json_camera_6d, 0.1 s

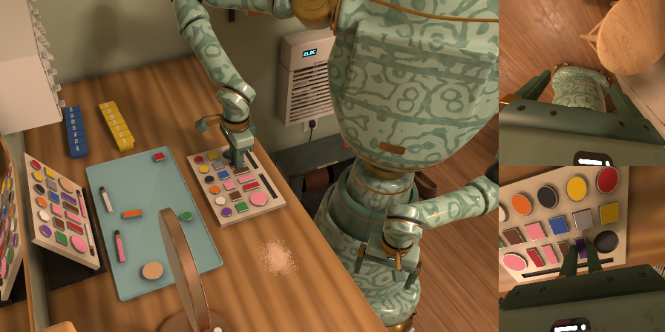R -33 -14 1193, -1 71 71, -41 -65 64, 17. L 324 267 1109, -1 71 70, -93 -26 25, 110. Base. Camera 1651, 1 -71 -70
{"right": {"position": [-0.033, -0.014, 1.193], "rotation": [-0.914, 0.282, -0.292, -0.405, -0.649, 0.644], "gripper": 0.017}, "left": {"position": [0.324, 0.267, 1.109], "rotation": [-0.361, 0.652, -0.667, -0.933, -0.258, 0.252], "gripper": 0.110}, "base": [0.000, 0.000, 0.000]}

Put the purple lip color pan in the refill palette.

{"right": {"position": [-0.033, -0.013, 1.193], "rotation": [-0.914, 0.282, -0.291, -0.405, -0.649, 0.644], "gripper": 0.032}, "left": {"position": [0.324, 0.267, 1.109], "rotation": [-0.361, 0.652, -0.667, -0.933, -0.258, 0.252], "gripper": 0.110}, "base": [0.000, 0.000, 0.000]}
